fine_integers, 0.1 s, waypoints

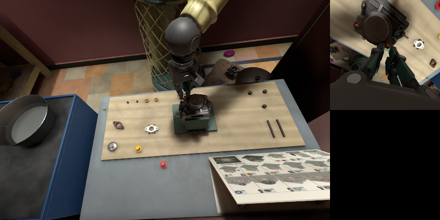R 568 -577 182, 0 0 -100, -48 -88 0, 15. Camera 785 -843 670, -39 29 -87, 74 67 -10
56753,-57713,18246,-30419,7789,33,1454

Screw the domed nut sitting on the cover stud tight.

56716,-57781,18262,-30446,7712,33,1606
